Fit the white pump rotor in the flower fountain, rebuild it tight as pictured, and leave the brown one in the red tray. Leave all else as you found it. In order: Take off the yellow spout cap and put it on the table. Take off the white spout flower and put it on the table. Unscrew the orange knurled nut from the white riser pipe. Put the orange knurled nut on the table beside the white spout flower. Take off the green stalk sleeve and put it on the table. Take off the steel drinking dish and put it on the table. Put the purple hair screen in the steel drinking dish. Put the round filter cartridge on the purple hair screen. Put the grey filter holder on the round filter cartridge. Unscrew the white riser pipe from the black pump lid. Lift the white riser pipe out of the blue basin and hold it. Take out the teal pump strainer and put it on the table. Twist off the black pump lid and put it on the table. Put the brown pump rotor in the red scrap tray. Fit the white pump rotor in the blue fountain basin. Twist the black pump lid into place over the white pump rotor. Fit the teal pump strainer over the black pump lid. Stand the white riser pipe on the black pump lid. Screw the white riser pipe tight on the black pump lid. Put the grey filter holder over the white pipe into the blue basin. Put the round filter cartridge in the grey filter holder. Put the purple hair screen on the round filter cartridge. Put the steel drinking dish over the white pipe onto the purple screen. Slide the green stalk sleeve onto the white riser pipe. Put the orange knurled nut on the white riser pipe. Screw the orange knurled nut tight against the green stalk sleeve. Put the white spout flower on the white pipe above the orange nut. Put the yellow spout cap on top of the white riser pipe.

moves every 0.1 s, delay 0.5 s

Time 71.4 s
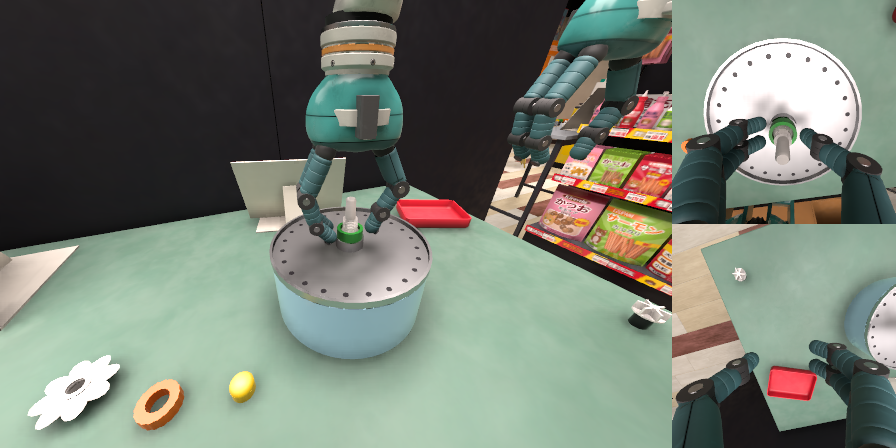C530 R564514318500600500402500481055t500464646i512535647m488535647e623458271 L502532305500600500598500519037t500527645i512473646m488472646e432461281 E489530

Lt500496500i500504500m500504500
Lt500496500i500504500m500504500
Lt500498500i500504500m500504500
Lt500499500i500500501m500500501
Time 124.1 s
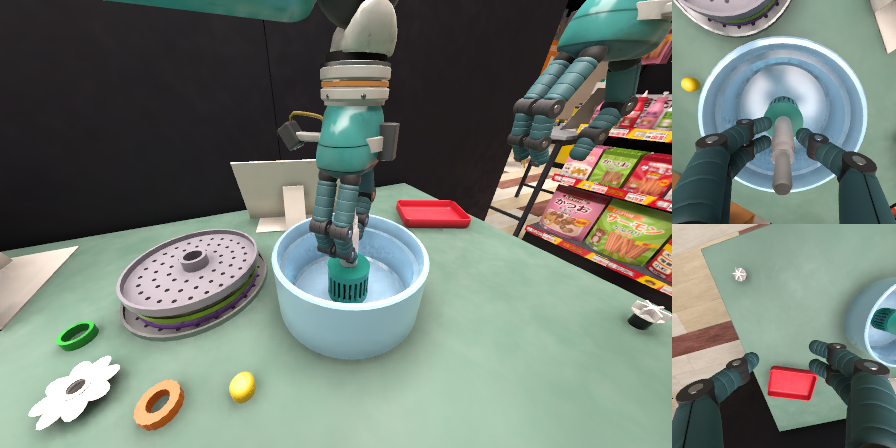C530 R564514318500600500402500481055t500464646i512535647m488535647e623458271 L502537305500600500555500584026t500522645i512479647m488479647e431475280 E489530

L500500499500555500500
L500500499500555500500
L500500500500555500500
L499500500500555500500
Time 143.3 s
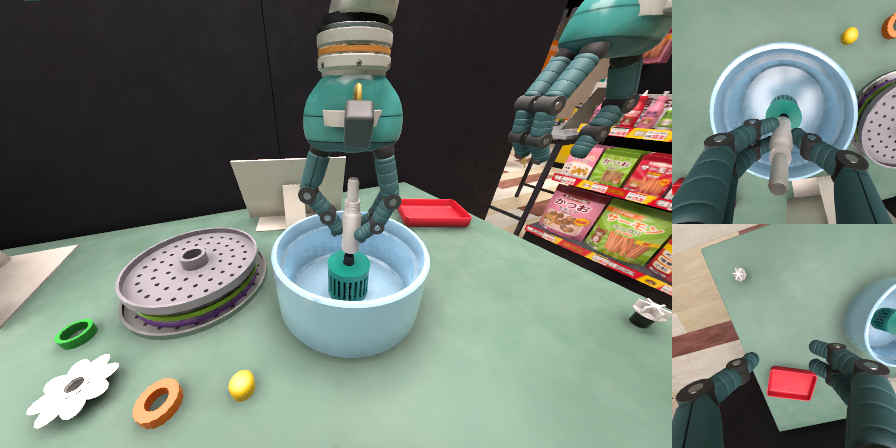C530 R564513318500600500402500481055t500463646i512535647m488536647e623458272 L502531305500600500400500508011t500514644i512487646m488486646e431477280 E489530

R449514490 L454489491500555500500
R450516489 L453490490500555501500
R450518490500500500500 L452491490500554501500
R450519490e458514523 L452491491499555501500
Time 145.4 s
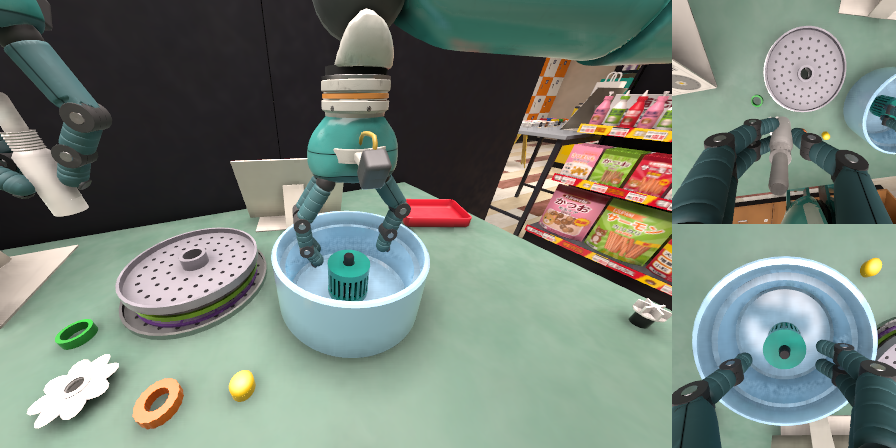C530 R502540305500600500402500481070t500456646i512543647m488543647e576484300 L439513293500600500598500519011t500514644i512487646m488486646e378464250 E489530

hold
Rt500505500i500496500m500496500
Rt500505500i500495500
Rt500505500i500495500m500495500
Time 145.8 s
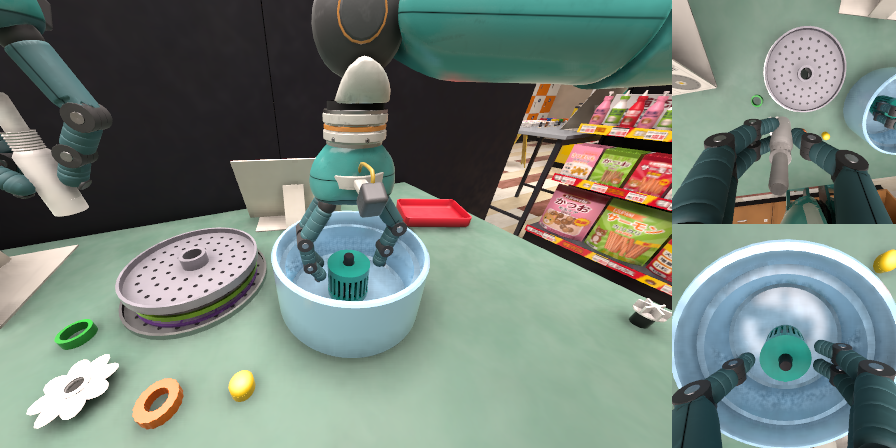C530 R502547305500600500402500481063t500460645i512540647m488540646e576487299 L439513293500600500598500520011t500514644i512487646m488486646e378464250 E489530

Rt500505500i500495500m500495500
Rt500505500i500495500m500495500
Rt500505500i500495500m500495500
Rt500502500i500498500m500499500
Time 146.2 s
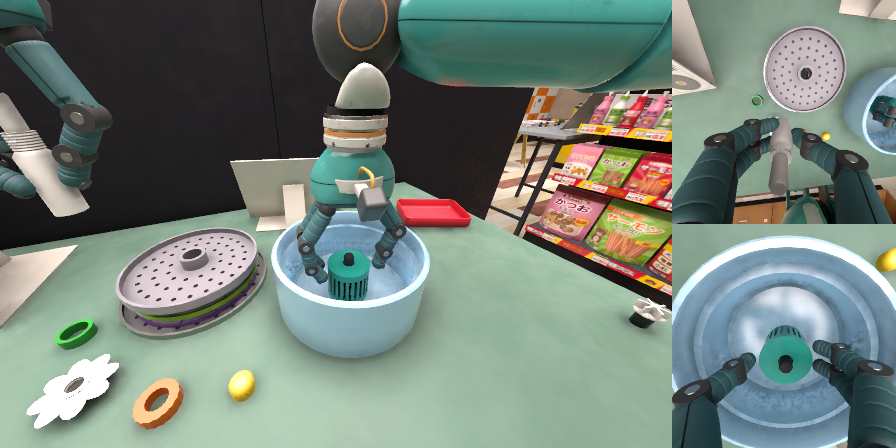C530 R502547305500600500402500481060t500461645i512538647m488538646e576487299 L439513293500600500598500520011t500514644i512487646m488486646e378464250 E489530

Rt500507498i500495499m500496499
Rt500512497i500491498m500492498
Rt500514496i500489497m500490498
Rt500514497i500488498m500489498
hold
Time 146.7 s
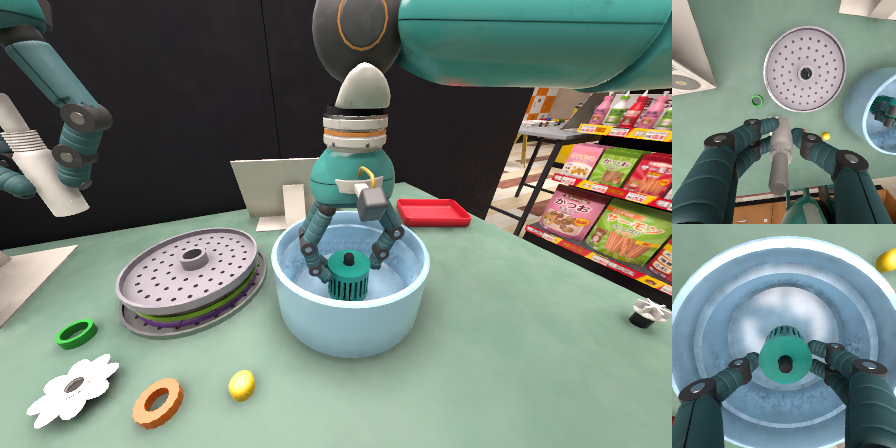C530 R502547305500600500402500481050t500466646i512533647m488533647e576487299 L439513293500600500598500520011t500514644i512487646m488486646e378464250 E489530

hold
R500490500
R500478500
R500470500
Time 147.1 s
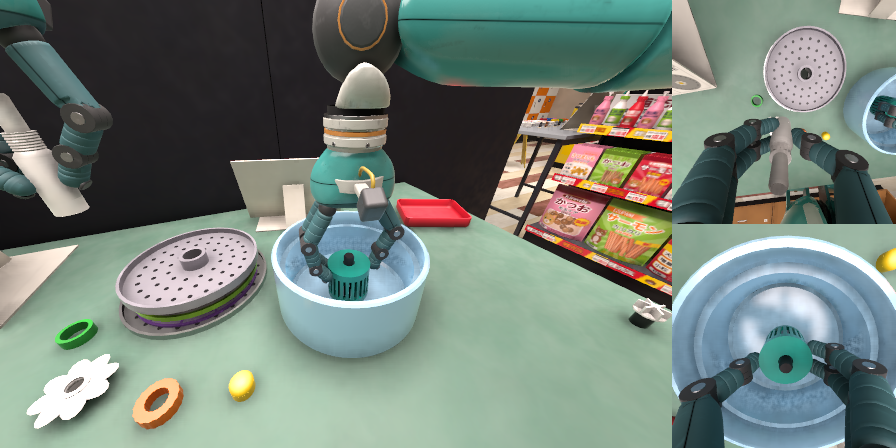C530 R502547305500600500402500481048t500468645i512533647m488533646e576487299 L439513293500600500598500520011t500514644i512487646m488486646e378464250 E489530

R500467500
R500465500
R503466500
R516471506
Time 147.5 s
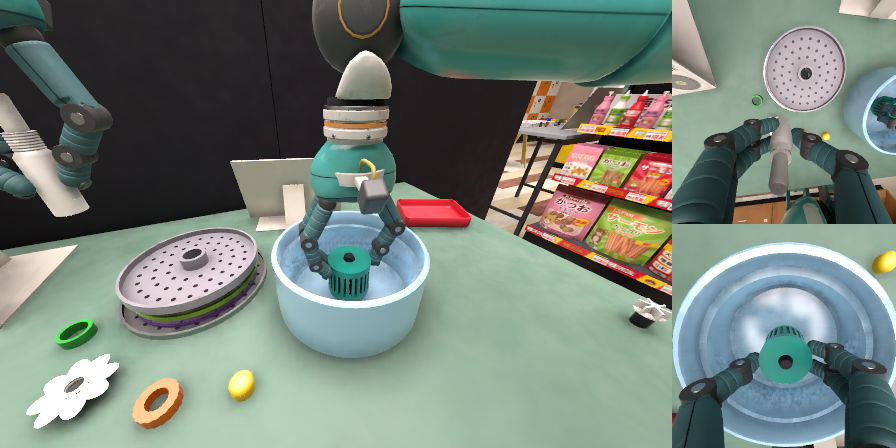C530 R502544305500600500402500481048t500468645i512533647m488532646e576487299 L439513293500600500598500520011t500514644i512487646m488486646e378464250 E489530

R531478512
R543489515e540487488
R549498517
R551505518
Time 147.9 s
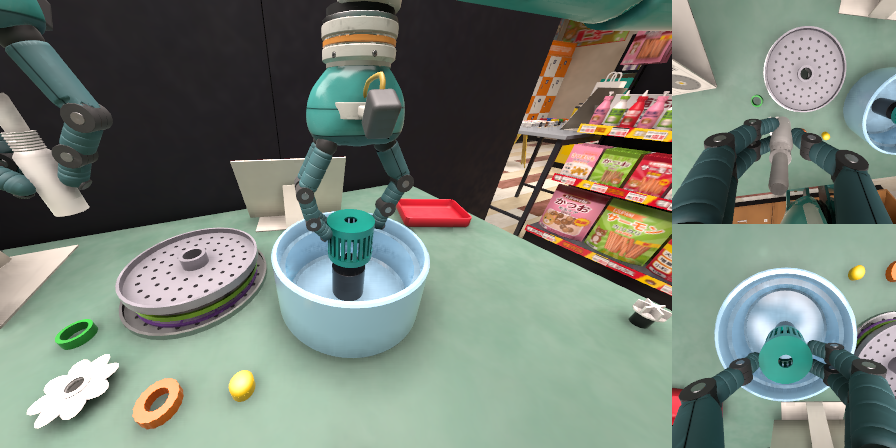C530 R502530305500600500402500481048t500468645i512533647m488532646e576479300 L439513293500600500598500520011t500514644i512487646m488486646e378464250 E489530

R549512517
R547520517500500500500
R542528516
R533536512
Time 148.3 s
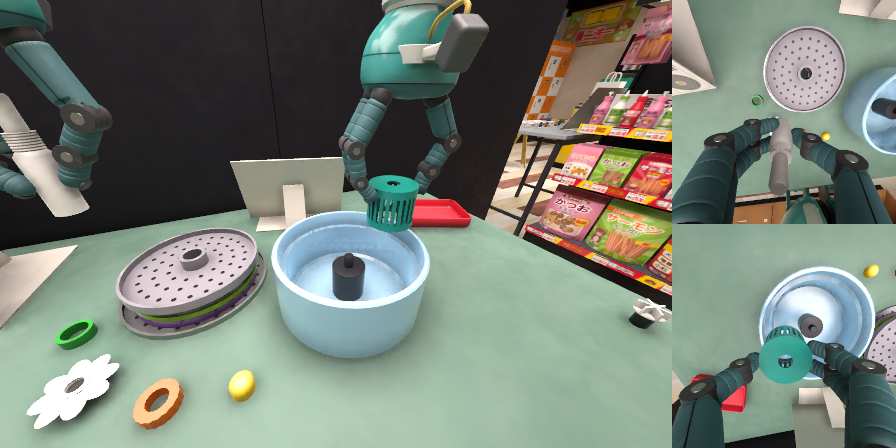C530 R517522311500600500402500481048t500468645i512533647m488532646e587473298 L439513293500600500598500520011t500514644i512487646m488486646e378464250 E489530

R523540508
R512537504
R504530501
R500520500
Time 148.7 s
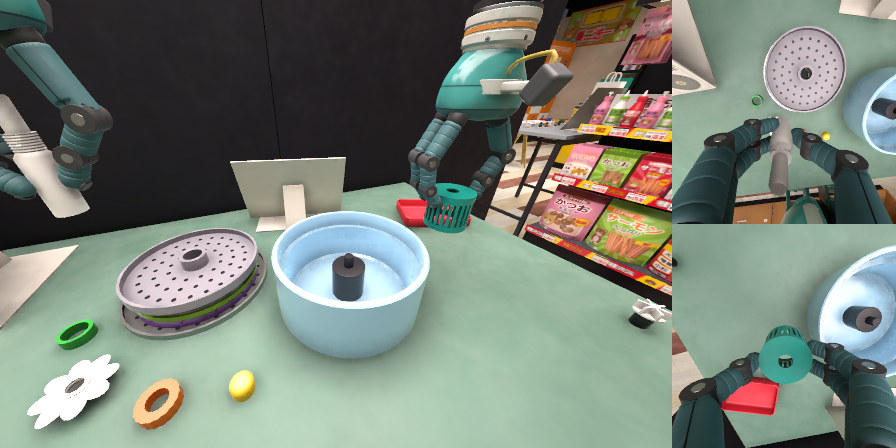C530 R539529318500600500402500481048t500468645i512533647m488532646e605472289 L439513293500600500598500520011t500514644i512487646m488486646e378464250 E489530

R499513500
R499507500
hold
hold
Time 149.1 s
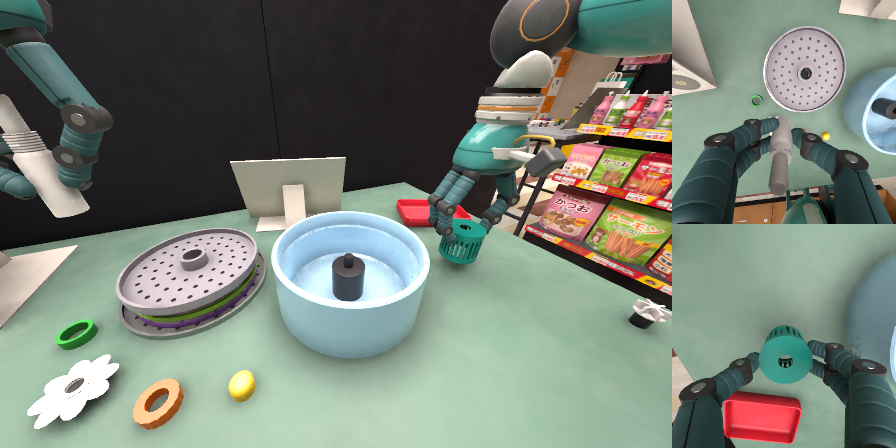C530 R547545321500600499402500480048t500468645i512533647m488532646e611478283 L439513293500600500598500520011t500514644i512487646m488486646e378464250 E489530

Rt500507499i500494499m500495499
Rt500501500i500499500m500499500
Rt500499500i500502500m500502500
Rt500497500i500503500m500503500
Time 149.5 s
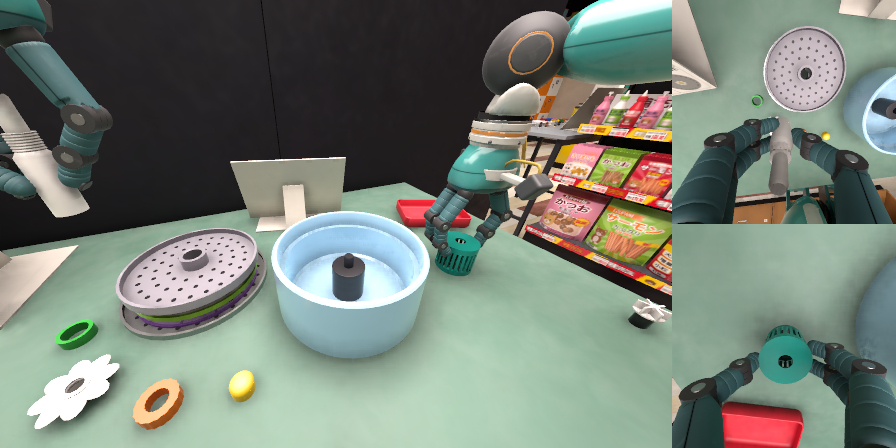C530 R547550321500600500402500481048t500468645i512533647m488532646e610481283 L439513293500600500598500520011t500514644i512487646m488486646e378464250 E489530

Rt500497500i500504500m500504500
Rt500494500i500505500m500505500
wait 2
Ri500501500
hold
R500494500
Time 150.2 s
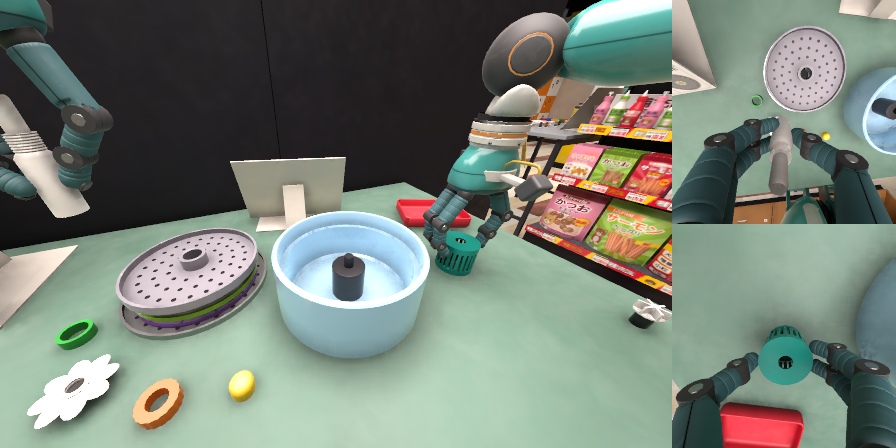C530 R547550321500600500402500481055t500464645i512536647m488536646e610481283 L439513293500600500598500520011t500514644i512487646m488486646e378464250 E489530

R500485500
R498477500500506500500t500502500i500498500m500498500e501486502
R495472498500518500500t500507499i500495499m500495500
R488471495500532500500t500503500i500498500m500498500
R479475492500543500500t500507500i500494500m500494500
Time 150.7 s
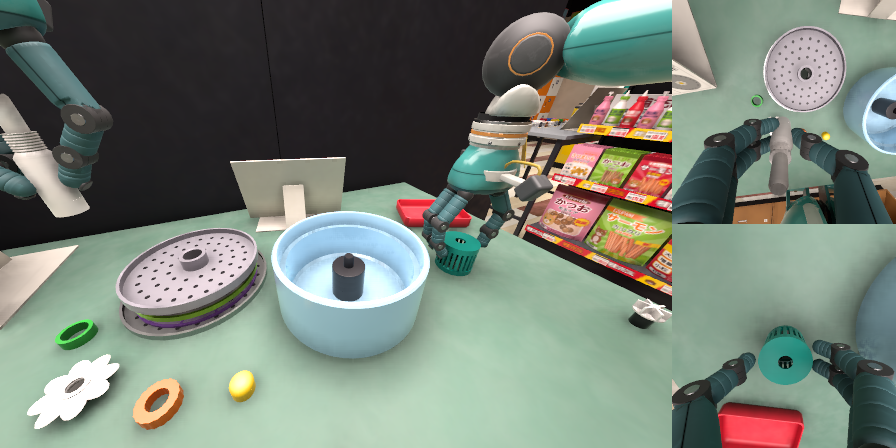C530 R547550321500600500402500481062t500460645i512539647m488539646e610481283 L439513293500600500598500520011t500514644i512487646m488486646e378464250 E489530

R472480490500549500500t500498500i500501500m500501500
R468484489499552500500
R466487488499552500500t500496500
R465491488500552500500
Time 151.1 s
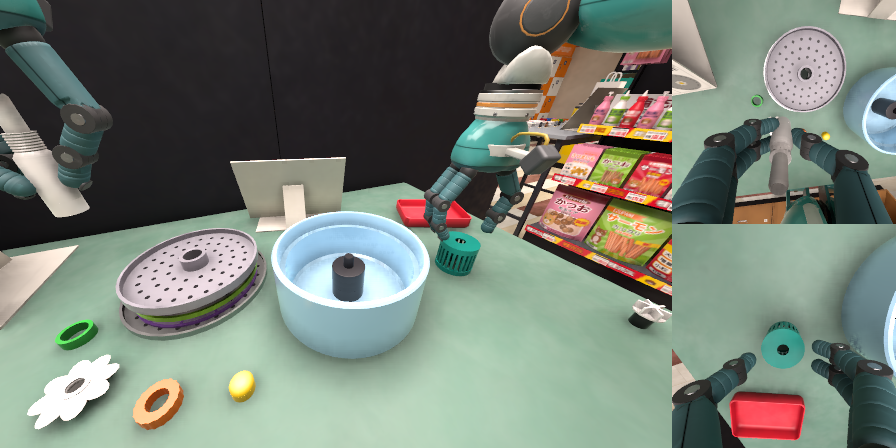C530 R546541321500600500400500493059t500462645i512537647m488537646e610476284 L439513293500600500598500520011t500514644i512487646m488486646e378464250 E489530

R465494488500552500500e473504515
R465495487500552500500
R465498487500552500500
R466500488500552501500
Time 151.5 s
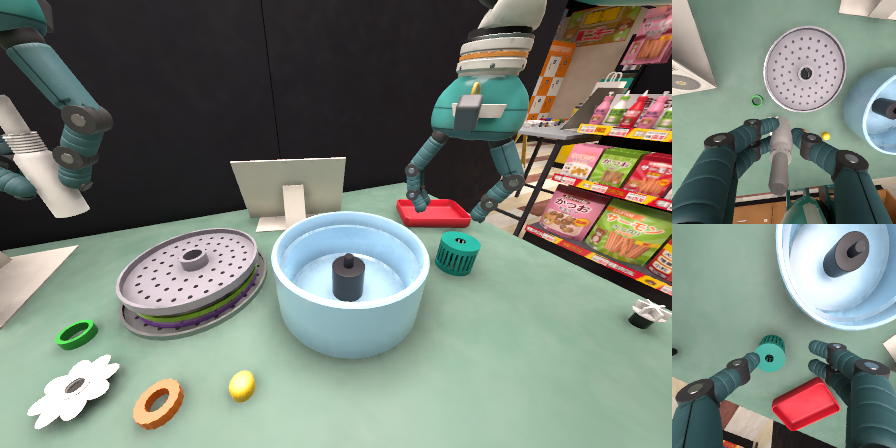C530 R535531317500600500420500561055t500464645i512536646m488535646e604476289 L439513293500600500598500520011t500514644i512487646m488486646e378464250 E489530

R469504489500552501500
R472508490500551500500e475500507
R479515493500544500500e482499505
R489522497500531500500 Li500518492
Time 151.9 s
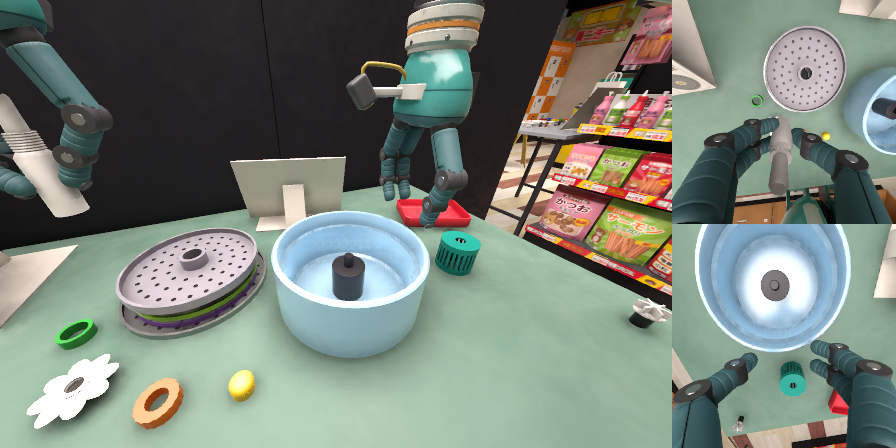C530 R519528311500600500487500599058t500462645i512537646m488537646e591478296 L439513293500600500598500520011t500514644i512487646m488486646e378464250 E489530

R496525498500517500500
R499521499500507501500
R500514499
R500506500
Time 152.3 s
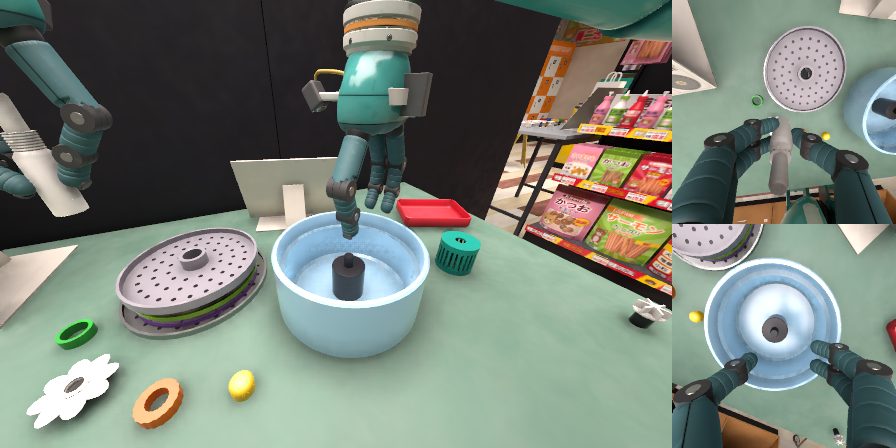C530 R505530306500600500561500579058t500462645i512537646m488537646e578481300 L439513293500600500598500520011t500514644i512487646m488486646e378464250 E489530

hold
R500501500
hold
hold
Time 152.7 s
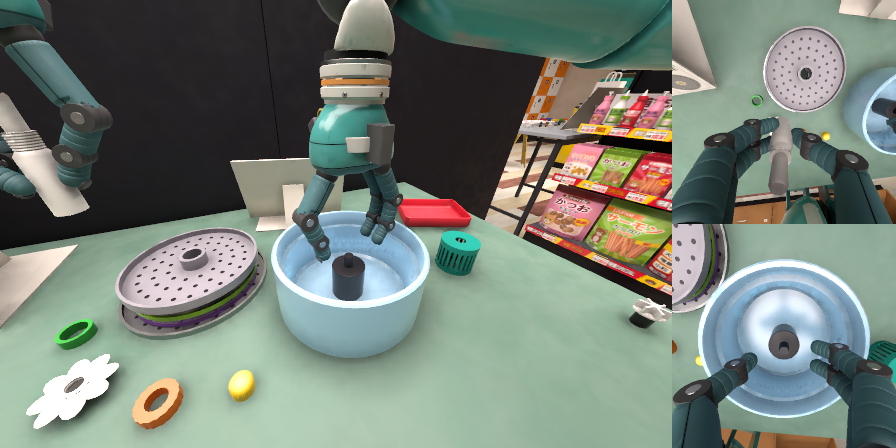C530 R502539305500600500583500556058t500462645i512537646m488537646e576486299 L439512293500600500598500520011t500514644i512487646m488486646e378464250 E489530

R500509501t500503500i500497500m500497500
R499517501501500499500t500505500i500496500m500496500
R499518500t500503500i500497500m500498500
R499513500t500507499i500495499m500495499
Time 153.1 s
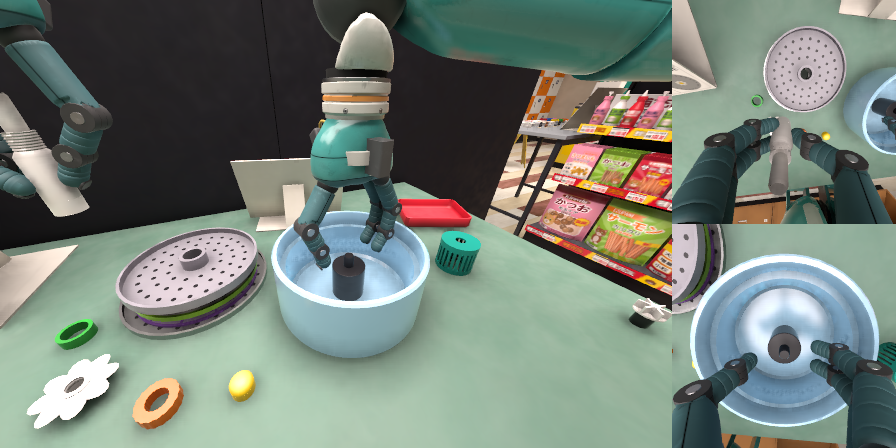C530 R502541305500600500583501556058t500462645i512537646m488537646e576487299 L439513293500600500598500520011t500514644i512487646m488486646e378464250 E489530

R500507500t500499500i500500501m500500501
Ri500501500
Rt500497501m500502501
Rt500504501i500496500m500496500
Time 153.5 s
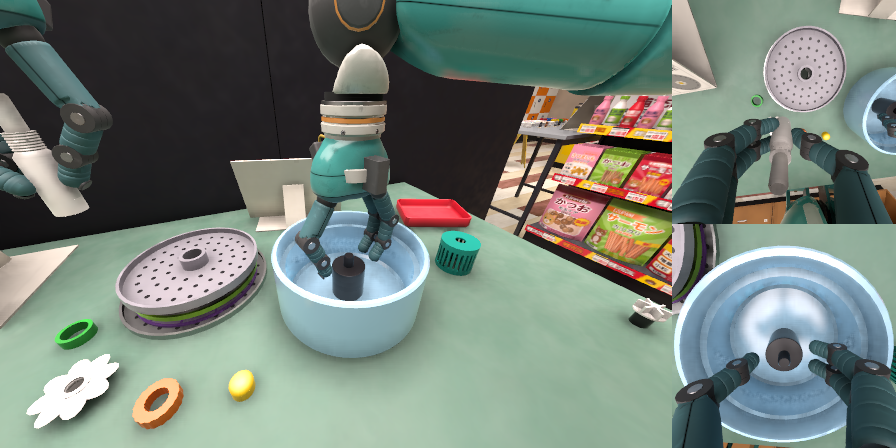C530 R502546305501600500583499556052t500465645i512534646m488534646e576489298 L439513293500600500598500520011t500514644i512487646m488486646e378464250 E489530

Rt500505500m500494499
Rt500505500i500495500
Rt500505500i500495500m500495500
Rt500505500i500495500m500496500
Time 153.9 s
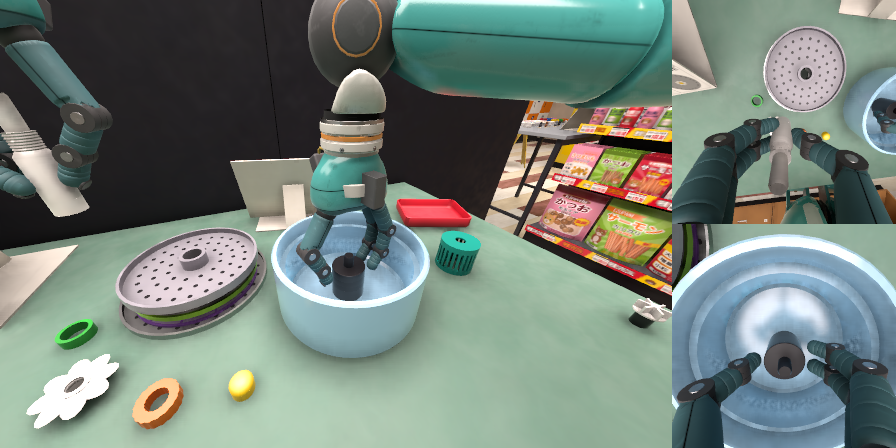C530 R502548305501600500583499556051t500466645i512534647m488534647e575491298 L439513293500600500598500520011t500514644i512487646m488486646e378464250 E489530

Rt500502500i500495500m500496500
Rt500499500i500495500m500501500
Rt500505498i500497499m500497499
Rt500514496i500492498m500491498
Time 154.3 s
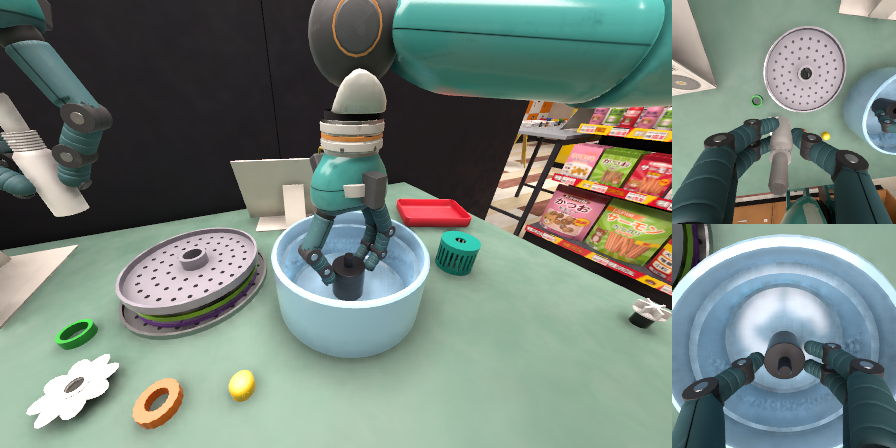C530 R502548305501600500583499556042t500470646i512529647m488529646e575491298 L439513293500600500598500520011t500514644i512487646m488486646e378464250 E489530

Rt500522493i500487496m500485496
Rt500517495i500490497m500489497
Ri500489497m500488497
Rt500516495i500488497
Rt500517495m500487497
hold
R500499500500496500500t500518494i500487496
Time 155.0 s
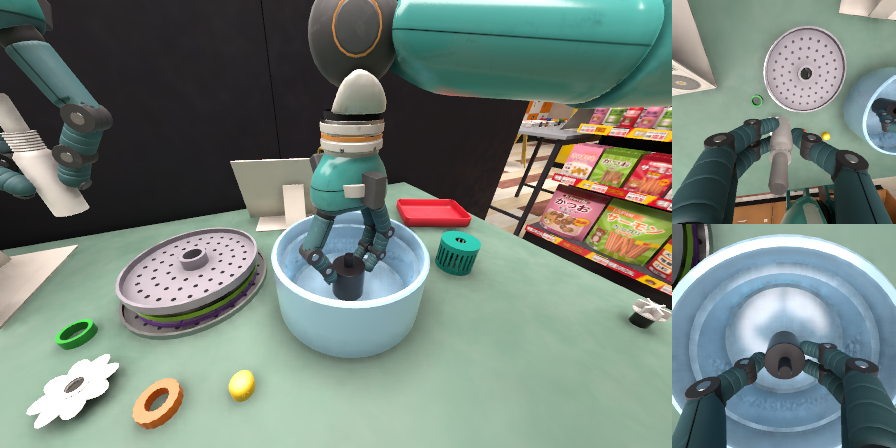C530 R501548305501600500583499556035t500473645i512525646m488526646e575491298 L439513293500600500598500520011t500514644i512487646m488486646e378464250 E489530

R501499500500477500500m500486496
R501499500500456500500t500520493i500486496m500485496
R501499500500447500500t500522492i500484495m500484495e501487503
R501499500499445500500
R501499501499445500500
R501499501500445500500
R501499501500446500500
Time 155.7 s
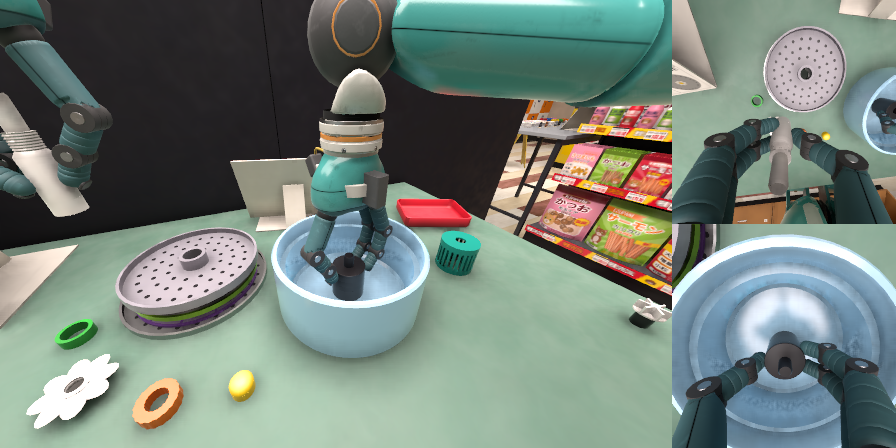C530 R501548305501600501573499568035t500473645i512525646m488526646e575490298 L439513293500600500598500520011t500514644i512487646m488486646e378464250 E489530

R501499501500446500500e500488503
R501499502500446499500
R501499502500445499500
R501499502500445500500
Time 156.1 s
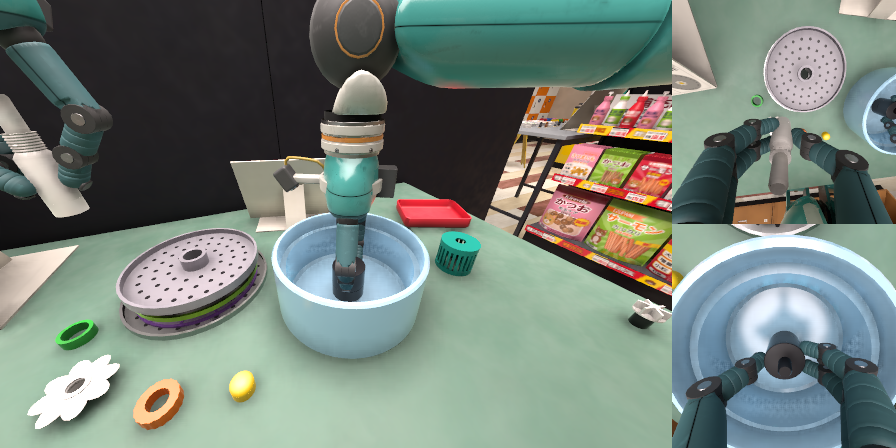C530 R502549305500600500500500600035t500473645i512525646m488526646e576486299 L439513293500600500598500520011t500514644i512487646m488486646e378464250 E489530

R500499502500446500500
R500499502500446500500e498490502
R500499502500446499500
R500499502500446499500
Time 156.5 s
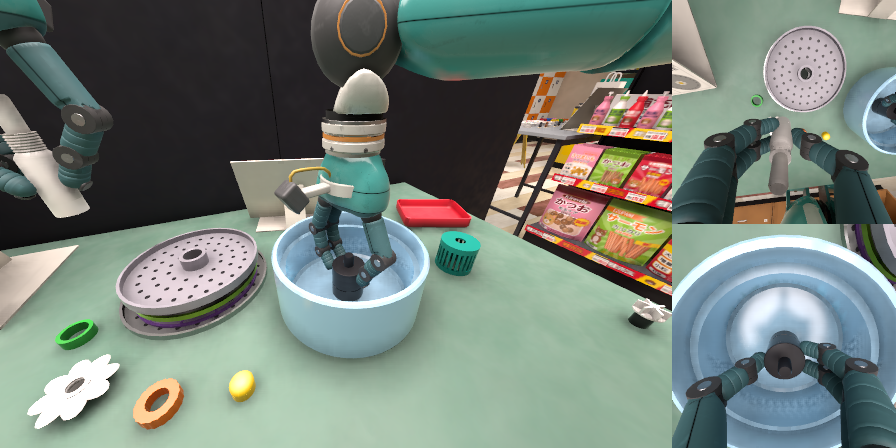C530 R502548305500600500427500568035t500473645i512525646m488526646e576482300 L439513293500600500598500520011t500514644i512487646m488486646e378464250 E489530

R499499502500446500500
R499499502500446500500
R499499502500446500500e497491502
R499499502500446500500
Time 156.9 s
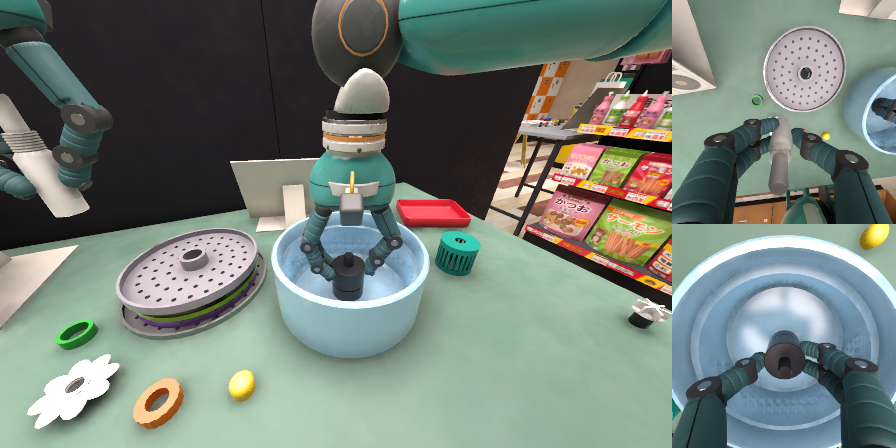C530 R502548305500600500400500492035t500473645i512525646m488526646e576478301 L439513293500600500598500520011t500514644i512487646m488486646e378464250 E489530

R498499502501445500500
R498499501501445500500
R498499501501446500500
R498499501500446500500e497492501
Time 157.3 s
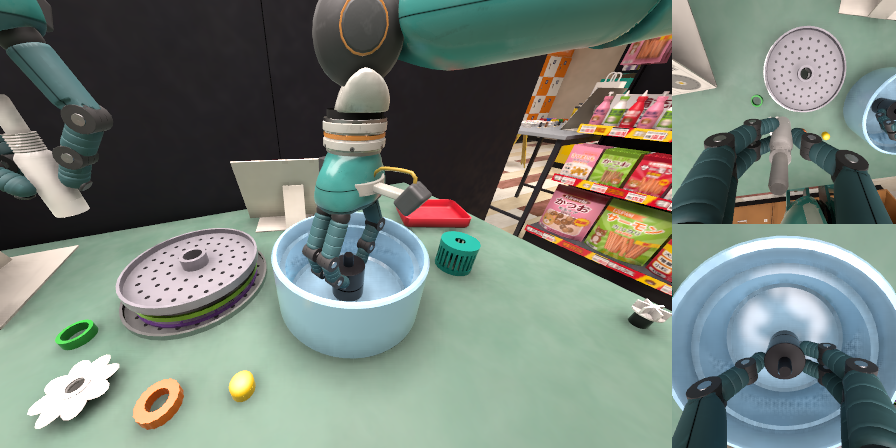C530 R502548305500600500439500421035t500473645i512525646m488526646e575476301 L439513293500600500598500520011t500514644i512487646m488486646e378464250 E489530

R498498500500446500500
R499497500501446500500
R499498500500449500500
R500499500500469500500
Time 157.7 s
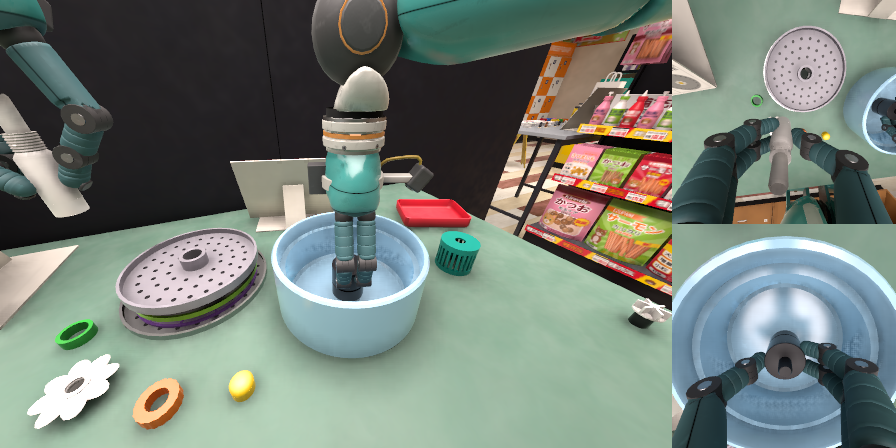C530 R502548305500600500518500402035t500474645i512525646m488526646e575473302 L439513293500600500598500520011t500514644i512487646m488486646e378464250 E489530

R500500500500490500500
hold
hold
R500490500500500500500
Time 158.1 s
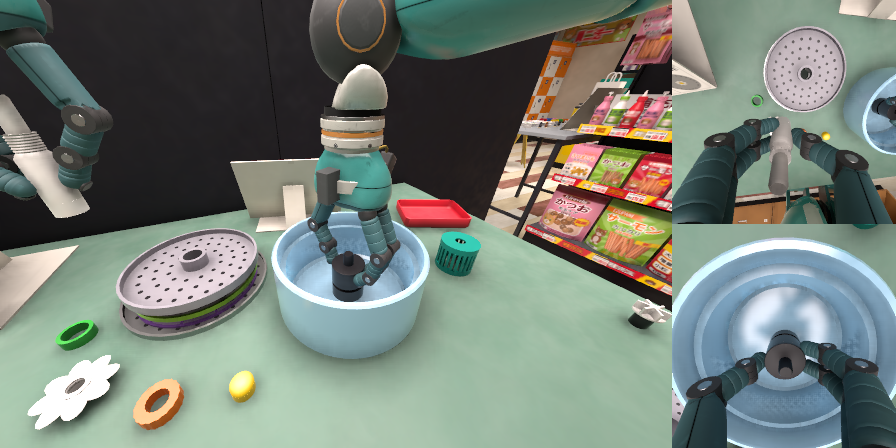C530 R502547305500600500584500446035t500474645i512525646m488526646e574470302 L439513293500600500598500520011t500514644i512487646m488486646e378464250 E489530

R500479499
R500471499
R501468499500502500500e502479500 Lt500476487
R504470500500512500500
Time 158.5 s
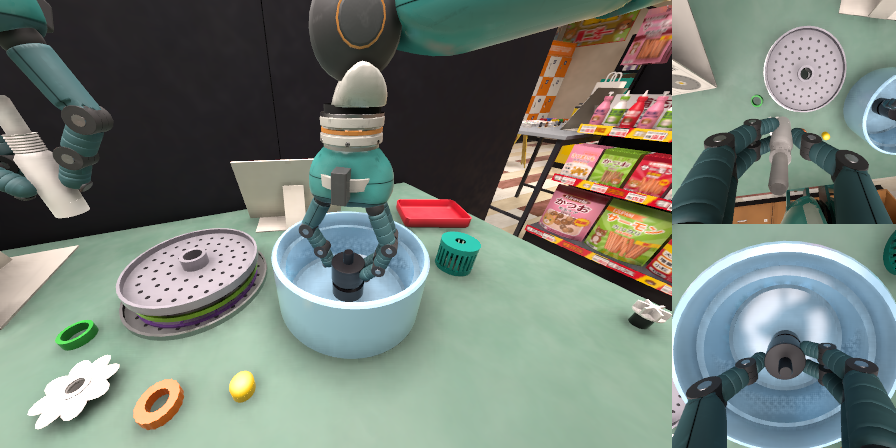C530 R501547305500600500596500472035t500474645i512525646m488526646e574470302 L439513293500600500598500520011t500514644i512487646m488486646e378464250 E489530

R508476499500525500500
R518484497500539500500
R527491496500549500500
R534496495500553500500e532492489
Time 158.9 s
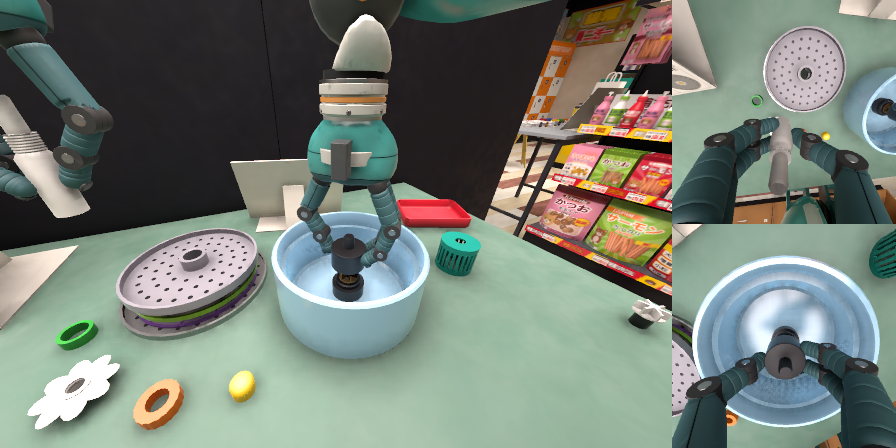C530 R501539305500600500596500472035t500474645i512525646m488526646e574466302 L439513293500600500598500520011t500514644i512487646m488486646e378464250 E489530

R537499495500554500500e534492486
R537502495500553501500e536495483
R537506495500554501500e535498482
R538510494499554500500e533500481
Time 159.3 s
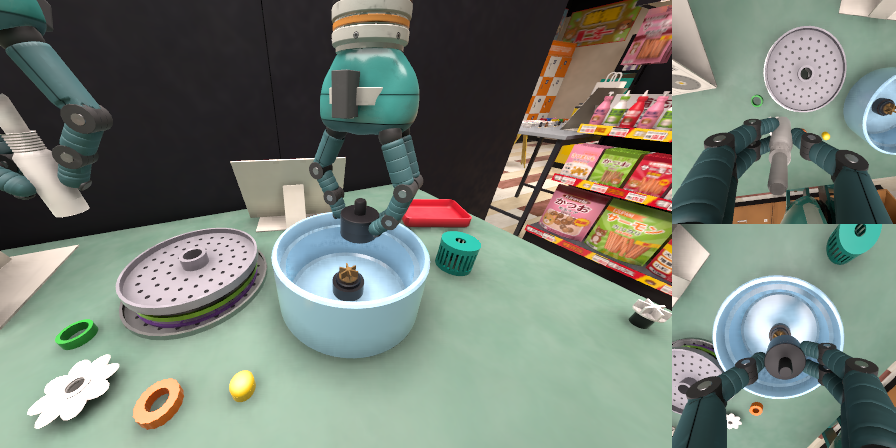C530 R506528305500600501579500439035t500474645i512525646m488526646e580459301 L439513293500600500598500520011t500514644i512487646m488486646e378464250 E489530

R538513494499554500500e532501479
R536518496500554500500e529503479
R533526496500552500500e524507481
R527534496500548500500e517512486
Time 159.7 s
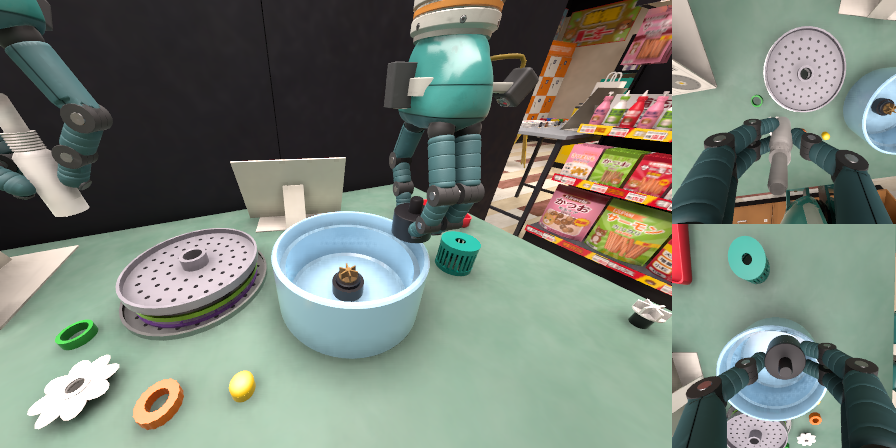C530 R521528303500600501510501401035t500474645i512525646m488526646e595456295 L439513293500600500598500520011t500514644i512487646m488486646e378464250 E489530

R520539498500542500500e511516492
R511536499500527500500e504517498
R504528500500513500500
R500519500
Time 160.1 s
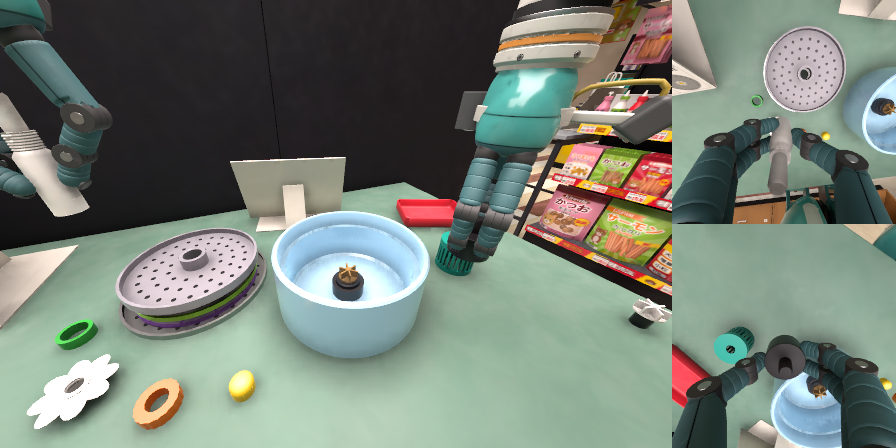C530 R538534300500600501433500425035t500474645i512525646m488526646e609456286 L439513293500600500598500520011t500514644i512487646m488486646e378464250 E489530

R500514499500501500500
R500506500
hold
hold
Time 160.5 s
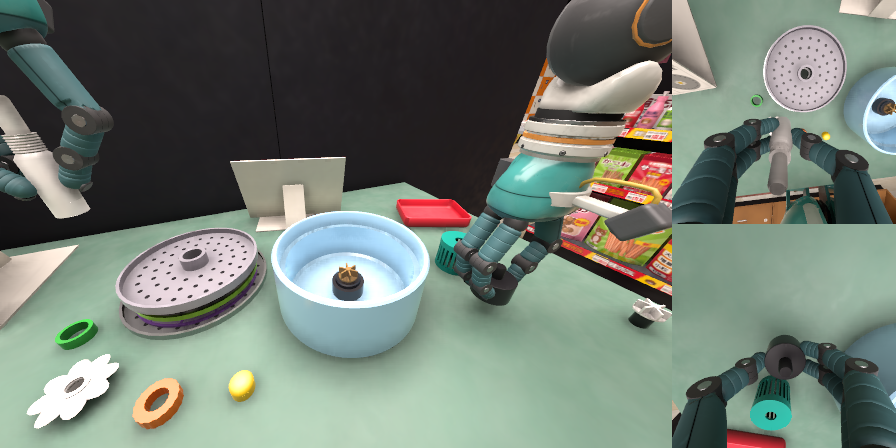C530 R547549299500600500403500476035t500474645i512525646m488526646e614463282 L439513293500600500598500520011t500514644i512487646m488486646e378464250 E489530

hold
R500500500
hold
hold
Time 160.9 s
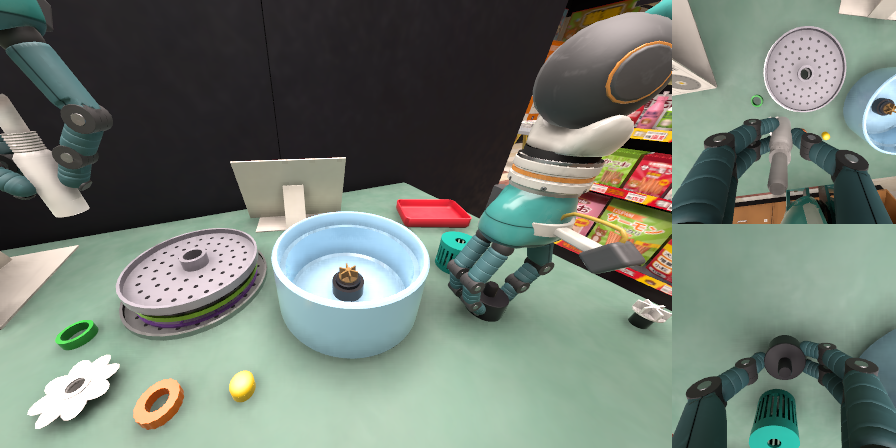C530 R547555299500600500402500481035t500474645i512525646m488526646e613466282 L439513293500600500598500520011t500514644i512487646m488486646e378464250 E489530

hold
R500500500
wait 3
Rt500515495i500489497m500488497
Rt500504499i500497499m500496499
Rt500499500i500501500m500501500
Rt500498500i500502500m500502500
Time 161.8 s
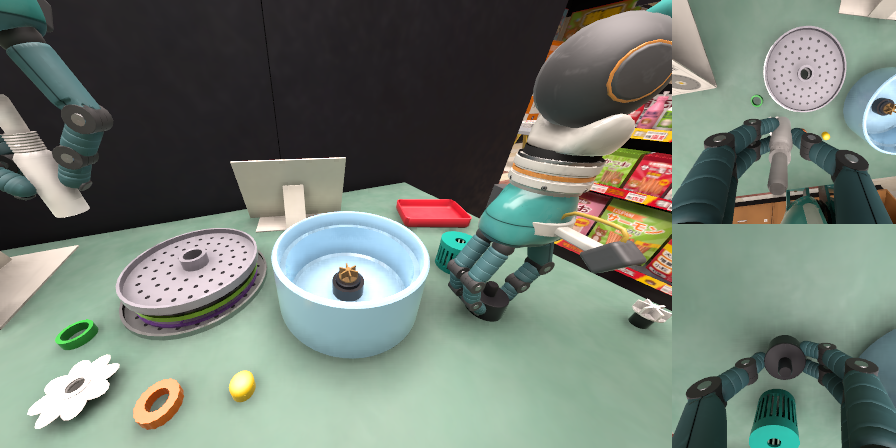C530 R547555299500600500402500480035t500474645i512525646m488526646e613466282 L439513293500600500598500520011t500514644i512487646m488486646e378464250 E489530

Rt500497500i500503500m500503500
Rt500496500i500505500m500504500
Rt500495500i500506500m500505500
Rm500503500
Rt500498500
hold
R500498500
